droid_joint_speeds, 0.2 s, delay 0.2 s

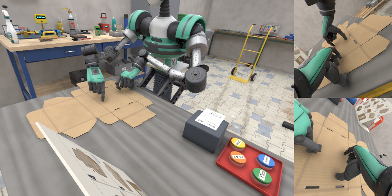R joints 51 14 -41 87 57 -79 -28, 522 23 16, 0 -2 -100, 30 95 -2, 51, tips 14 5 124, 14 98 125, 6 44 74, -9 40 66, -21 39 59. L joints 56 38 -82 135 7 -99 84, 378 38 4, 16 1 -99, -99 0 -16, 35, tips 15 -11 109, 15 -80 110, 6 -43 75, -10 -40 66, -21 -39 60. Torso joints 238. Base. Camera 871 670 409, -64 -59 -49, -70 71 7

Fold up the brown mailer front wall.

[0.01, 0.00, 0.00, 0.01, 0.00, -0.01, 0.01, 0.67, -0.002, 0.030, -0.001, -0.001, -0.030, -0.001, 0.000, 0.000, -0.012, -0.002, 0.002, -0.009, 0.000, 0.003, -0.006, 0.04, -0.01, -0.43, 0.04, -0.97, -0.12, 0.16, 0.75, 0.003, -0.007, 0.002, 0.000, 0.000, 0.000, 0.000, 0.000, 0.000, 0.000, 0.000, 0.000, 0.000, 0.000, 0.000, -0.003, 0.000, 0.000, 0.00]
